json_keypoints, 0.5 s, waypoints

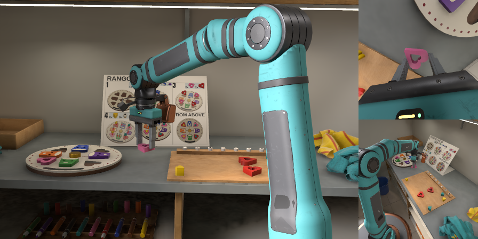R 382 564 66, 0 -1 -100, 32 95 -1, 51. Camera -779 -64 404, 90 39 -19, 40 -92 2
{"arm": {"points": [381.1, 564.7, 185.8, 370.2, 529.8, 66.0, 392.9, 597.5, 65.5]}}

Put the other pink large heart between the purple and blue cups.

{"arm": {"points": [373.6, 726.3, 175.8, 348.3, 708.3, 55.8, 398.6, 744.0, 55.7]}}
